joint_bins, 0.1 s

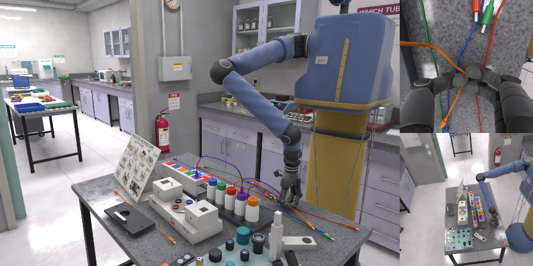R joints 79 14 -127 104 -53 -19 8, 549 5 13, 0 1 -100, -98 18 1, 0, tips 0 -10 159, 15 8 160, -15 6 160. Torso joints 918. Base. Camera 1671 472 690, -71 -65 -27, -67 74 -1

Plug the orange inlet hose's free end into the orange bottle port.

127 129 129 128 127 127 127 0 128 128 128 128 128 128 128 128 128 127 128 128 128
